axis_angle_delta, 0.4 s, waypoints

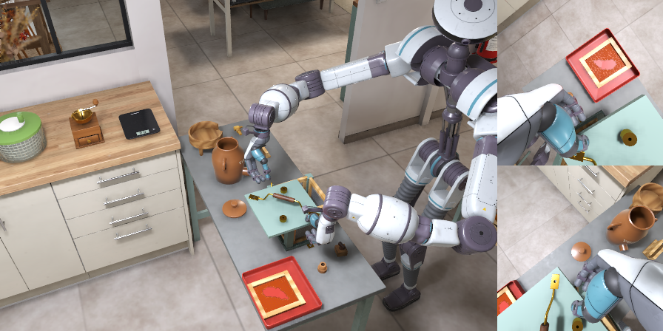R 772 -86 250, -12 70 -70, 32 -64 -70, 30, tips 21 33 153, 33 83 155, 9 84 154. L 696 175 199, 0 -81 -59, 1 -59 81, 30, tips 21 -33 153, 33 -83 155, 9 -83 155. Base. Camera 1320 1166 1514, -27 -70 -66, -93 37 -1

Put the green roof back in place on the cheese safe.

right position: 2.3 -0.3 -3.6; rotation: 0.39 0.47 -0.79 16.3; thumb: 0.0 0.0 0.0; index: 0.0 0.0 -0.1; middle: 0.0 0.0 0.0
left position: 0.0 0.0 0.0; rotation: -0.89 -0.43 -0.18 0.1; gripper: 3.0; thumb: 0.0 0.0 0.0; middle: 0.0 0.0 0.0
base: 0.0 0.0 0.0
